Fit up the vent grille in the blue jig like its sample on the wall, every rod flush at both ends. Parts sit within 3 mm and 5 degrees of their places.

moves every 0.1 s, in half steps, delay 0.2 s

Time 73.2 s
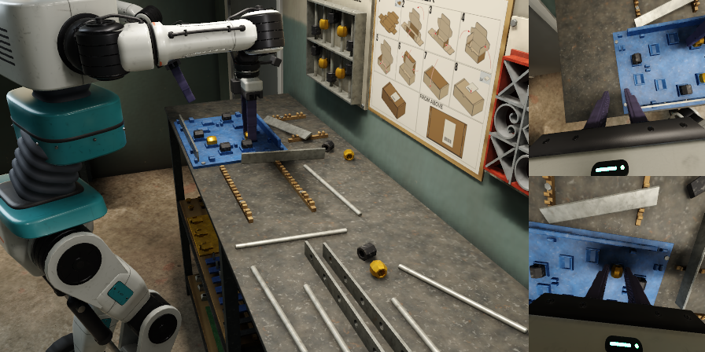C526 R488637594500600500528500404037e498552522 L441624645536593511528500404035e346547660

hold
R500476500
R505450496500498500500
R525436486497484497500
R550436473494470492500
R576456459490456488500
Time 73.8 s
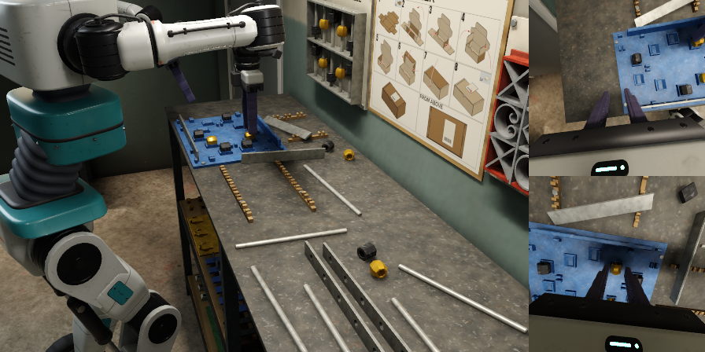C526 R490628592501600499533499406037e499548520 L441624645536593511528500404035e346547660

R591478449488446486500
R601490446487442485500
R602492444487440482500
R602494447487440482500e508484457
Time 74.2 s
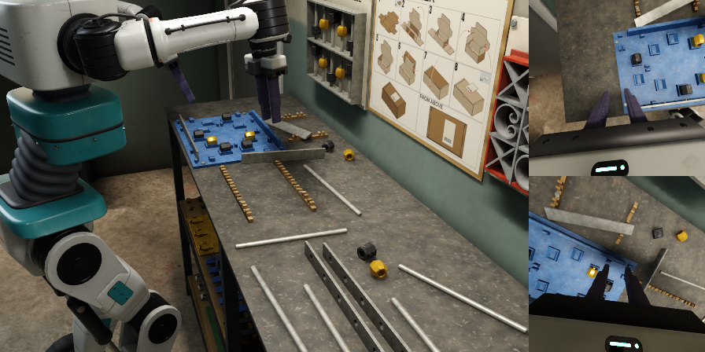C526 R509622582512599494565487425037e501544512 L441624645536593511528500404035e346547660

R601498448487440485500
R601498448487440485500
R601502448489442483500
R596508452489444483500
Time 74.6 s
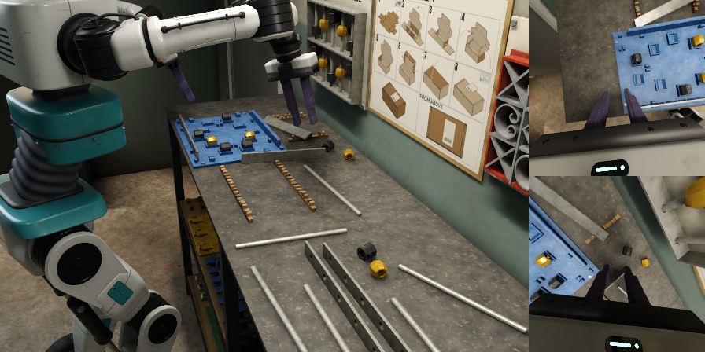C526 R531621571527596494589472463037e503542502 L441624645536593511528500404035e346547660

R583518458490450485500
R550532476492468491500
R519540492
R503526500
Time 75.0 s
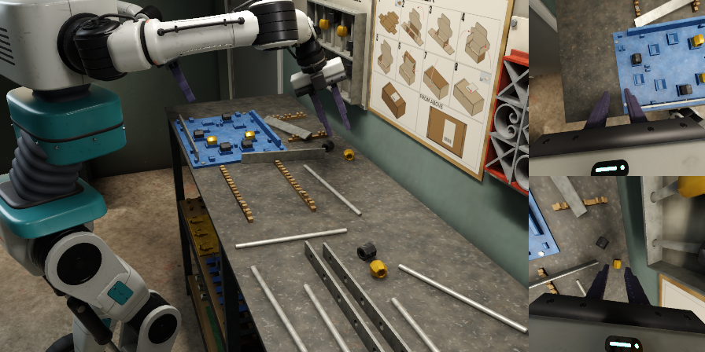C526 R548625562538593499593462497037e504545492 L441624645536593511528500404035e346547660

R500510500502500499500
R500500500
hold
hold
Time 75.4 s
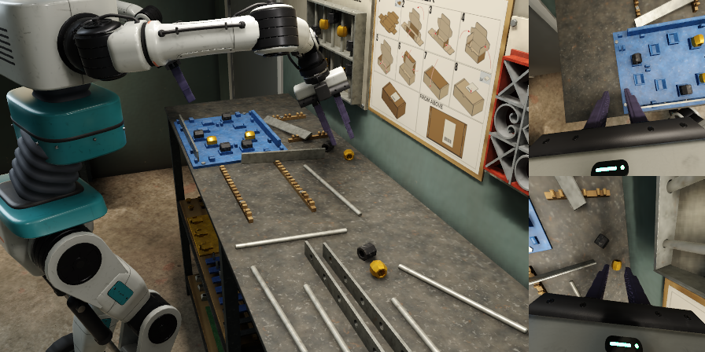C526 R549629562539592499592461498037e504546493 L441624645536593511528500404035e346547660

hold
R506514500
R511530501
R513538500498498501500
R513538500
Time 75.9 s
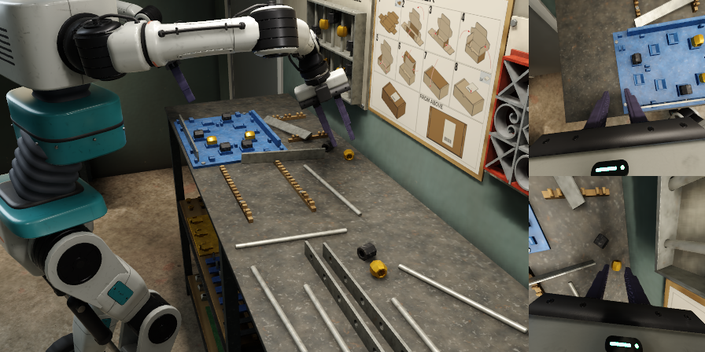C526 R550632562539592499592461497037e504548494 L441624645536593511528500404035e346547660

R513530500
R510524499
R506512500
hold
